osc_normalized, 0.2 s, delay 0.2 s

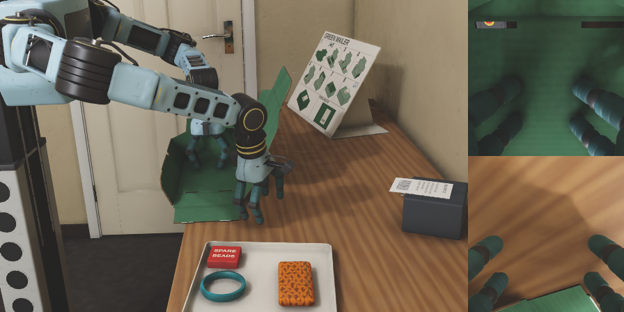R 535 -260 37, 13 21 -97, -51 -82 -25, 70, tips 18 -43 131, 19 43 131, -19 42 131, -19 -43 131. L 397 51 18, 0 0 -100, 100 3 0, 43, tips 18 30 131, 19 -29 131, -19 -29 131, -19 30 131. Base. Camera 530 -1318 534, -4 94 -34, 100 3 -5

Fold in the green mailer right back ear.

[-0.067, 0.100, -0.001, -0.002, 0.031, -0.021, -0.25, 0.000, 0.000, 0.000, 0.000, 0.000, 0.000, 0.000, 0.000, 0.000, 0.000, 0.000, 0.000, 0.000, 0.000, 0.000, 0.000, 0.000, 0.000, 0.22, 0.000, 0.000, 0.000, 0.000, 0.000, 0.000, 0.000, 0.000, 0.000, 0.000, 0.000, 0.000, 0.000, 0.000, 0.000]
